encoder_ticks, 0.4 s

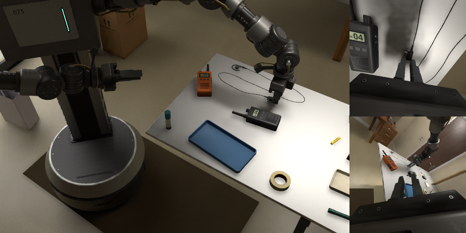R joints 97 -4 -111 103 9 -10 -148, 379 289 1079, -9 97 -22, 45 23 86, 20. L joints -59 126 -10 55 -24 51 -21, 438 772 913, 0 0 -100, -78 63 0, 13. Torso joints 711. Camera 1303 266 1934, -64 10 -76, 19 98 -4
3149,1997,785,3214,2155,1932,367,20,1376,3482,1934,2677,1773,2623,1806,13,711

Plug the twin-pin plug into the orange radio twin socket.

3149,1997,785,3215,2155,1931,367,20,1547,3503,1905,2808,1645,2574,1916,0,711
